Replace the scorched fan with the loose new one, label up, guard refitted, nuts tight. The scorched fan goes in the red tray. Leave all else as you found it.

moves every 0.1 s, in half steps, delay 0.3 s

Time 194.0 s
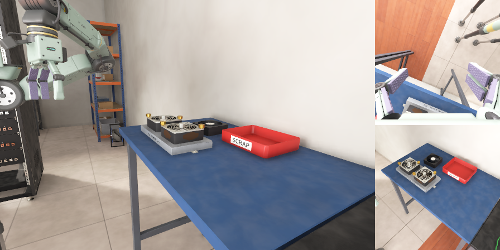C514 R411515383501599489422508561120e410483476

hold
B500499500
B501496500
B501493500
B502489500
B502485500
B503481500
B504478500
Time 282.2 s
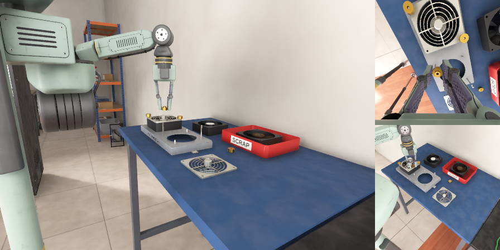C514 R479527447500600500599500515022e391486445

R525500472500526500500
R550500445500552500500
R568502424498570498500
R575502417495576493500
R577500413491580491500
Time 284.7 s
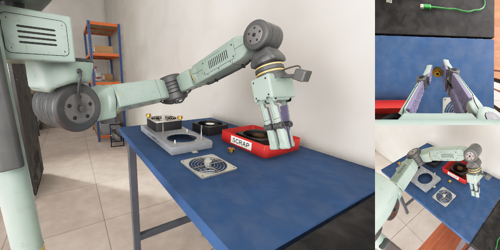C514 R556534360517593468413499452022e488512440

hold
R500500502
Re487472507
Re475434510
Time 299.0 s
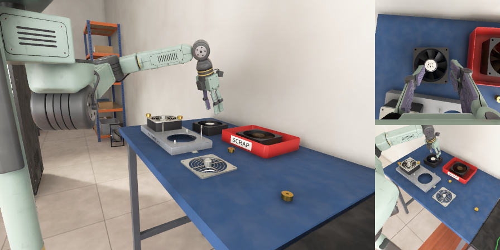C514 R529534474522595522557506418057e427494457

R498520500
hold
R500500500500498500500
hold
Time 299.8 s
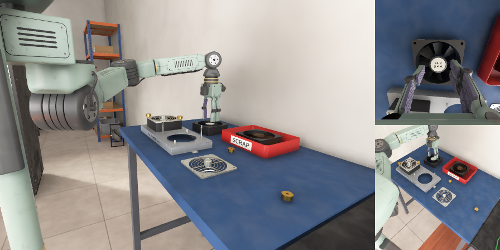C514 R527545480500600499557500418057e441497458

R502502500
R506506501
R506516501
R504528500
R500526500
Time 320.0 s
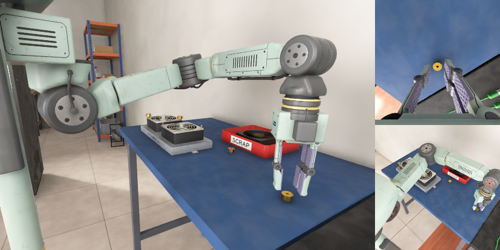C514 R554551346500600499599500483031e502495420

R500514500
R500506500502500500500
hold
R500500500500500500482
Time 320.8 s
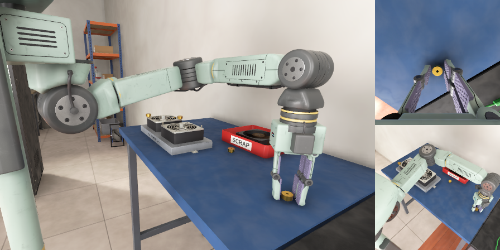C514 R554557346500600500599500483029e503497421

hold
hold
R500498500500500500490
hold
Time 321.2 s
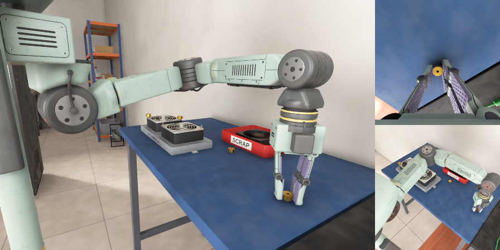C514 R554557346500600500599500483021e503497421

hold
hold
hold
hold
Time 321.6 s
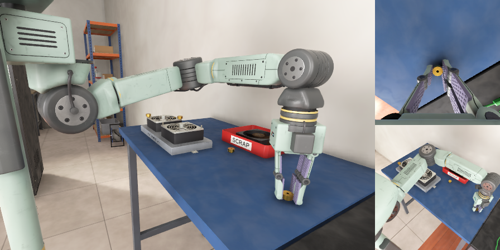C514 R554557346500600500599500483020e503497421

R500490500
R500474500
R498446500500494500500
R496424504500490500500
R484410519500484500500
R470408537500480500500
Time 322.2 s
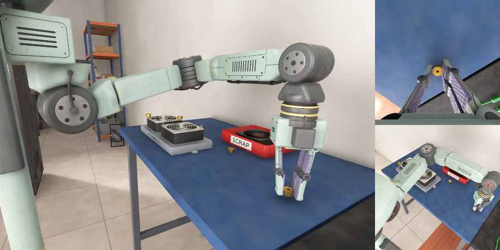C514 R554553346500600500599500484020e502496421

R452430560500476500500e447466547
R438458574500474502500e433482564
R431482586500472502500e420492572
R429496587500472502500e412496572
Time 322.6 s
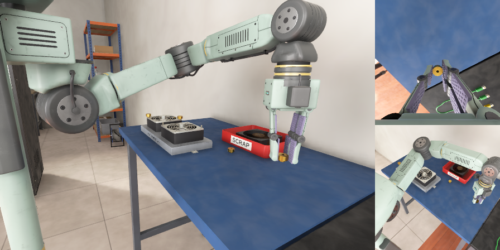C514 R549534352501600500600499496020e497487423

R427500589500470502500e407500569
R427502591500468502500e401502562
R427502591502466502500e394506560
R427502589500466502500e391506549
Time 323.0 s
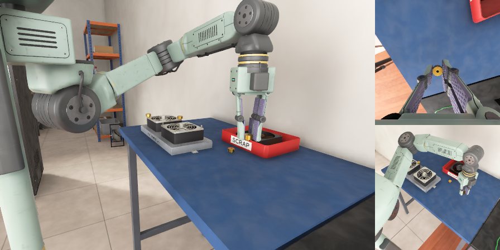C514 R535531369501600500599499516020e481484437

R425502591500466502500e385512545
R427502589500466502500e386516535
R427502589500466502500e373498520
R427502589500468502500e365486507
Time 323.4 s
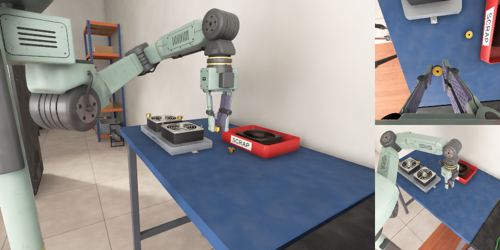C514 R520531388501600500592499540020e458485450

R425502591500468502500
R427502589500470502500
R429502589502472500500e378492476
R427500591502474500500e379492468
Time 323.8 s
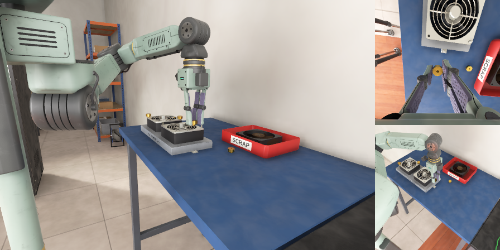C514 R504531407501600500580499561020e431485455

R427498589500476502500
R431502586500480502500
R447514567502484500500e430510473
R463522545502490500500e451490471
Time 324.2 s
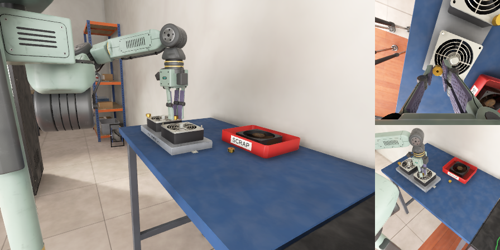C514 R488531426501600500566499575020e405485451

R482524522e474488481
R495520508
R502512500500500500500
hold
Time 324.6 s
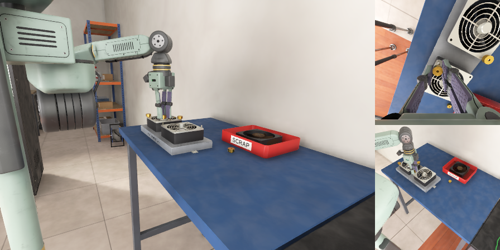C514 R478534438500600500558500582020e389487445

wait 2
R500500502
R500502504
R500508504
R500512502
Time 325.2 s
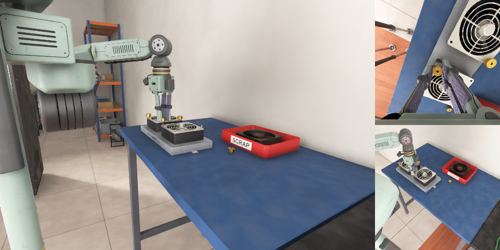C514 R478536438500600500558500582020e388487444

R500514500
R500512500500508500500
R500508500500550500500
R502502500500594500500
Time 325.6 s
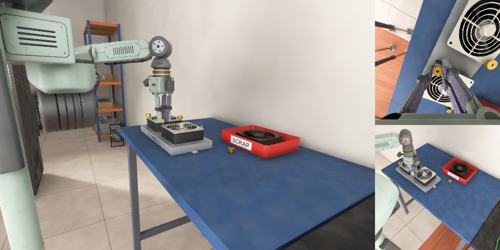C514 R478538439500600500558500582020e388488445

R502502500500618500500e509526513
R502502500500622500500e505514507
R502502500500622500500e504508504
R502502500500626500500e502502502
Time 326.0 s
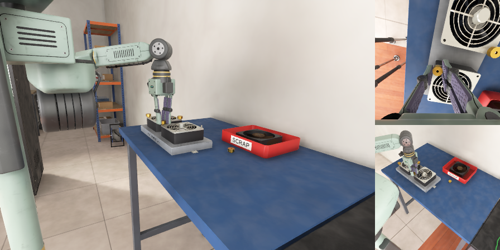C514 R478539439500600500582500557020e389493447

R502502498500624498500e500500500
R500502498500622498500e498498498
R500502498500624500500e500500500
R500502498500626500500e502506502
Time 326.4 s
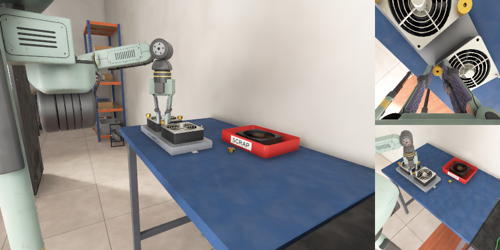C514 R479539439500600500596500472020e390494448

R500502498498624500500e500500500
R500502498498622500500e502504502
R500502498500626500500e498504502
R498502498500624500500e496496498
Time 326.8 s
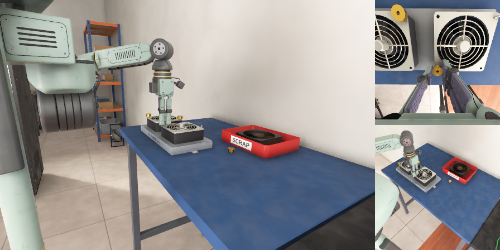C514 R479539439500600500538500407020e390495448

R498502498498622500500e498502500
R498502498498624500500e496502500
R498502498500624500500e500506502
R498502498500622500500e498502500
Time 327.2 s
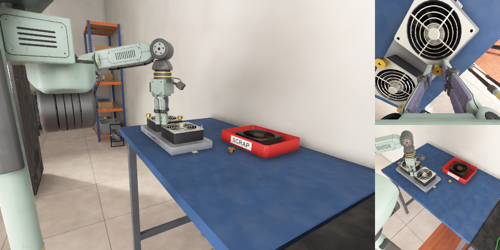C514 R479539439500600500452500412020e390494448

R498502500500626500500e496492496
R498502500498622500500e498502500
R498502500500624500500e496502500
R498502500500624500500e498508502
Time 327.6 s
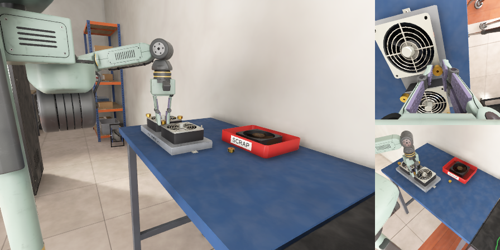C514 R479539438500600500401500483020e390495448

R498502500500624500500e498506502
R498502502498614500500
R500502500498574500500e503522508
R500502500
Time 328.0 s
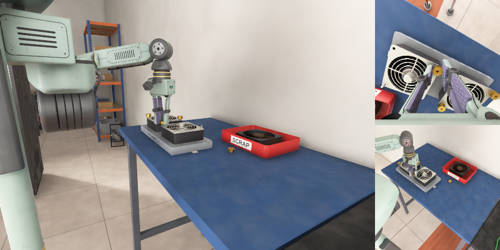C514 R478539438500600500426500567020e390495448

R500502500500504500500
hold
R500502500500500500510
R502500500500498500509
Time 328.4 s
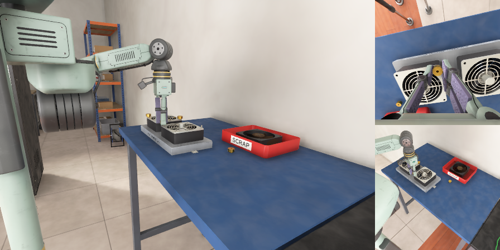C514 R478539439500600500471500596020e390498449

R502500500500488500500
R502498500500446500500
R500498500500404500500
R500498500500380500500
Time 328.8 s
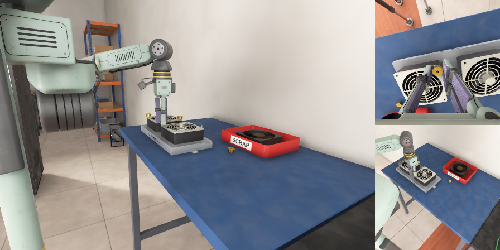C514 R478539439500600500471500596027e390498449

R500500500500378500500e489438471
R502500500500376500500e494464483
R500500502500376500500e497484492
R500500500500376500500e498494496
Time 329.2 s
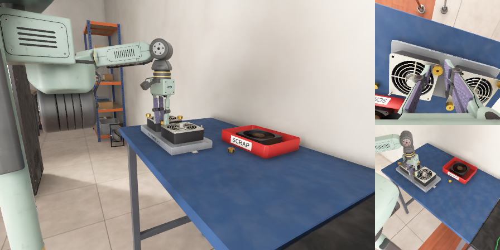C514 R478539439500600500424500565029e389490446

R500500500500378500500e500502500
R500500500500376500500e500508504
R500500502500376500500e500502500
R500500500500378500500e500504502
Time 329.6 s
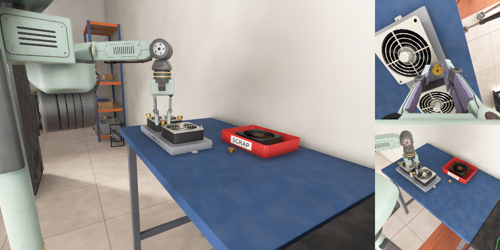C514 R478539439500600500402500481029e388484443

R500500500500376500500e500496498
R500500500500378500500e500496498
R500500500500378500500e500502500
R500500500500378500500e500506502
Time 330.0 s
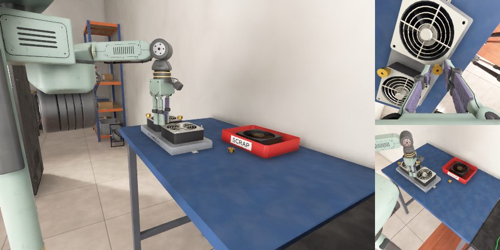C514 R478539439500600500454500411029e388485443

R500500500500376500500e500500500
R500500500500378500500e500504502
R500500500498378502500e500494498
R500500500498378502500e500490496
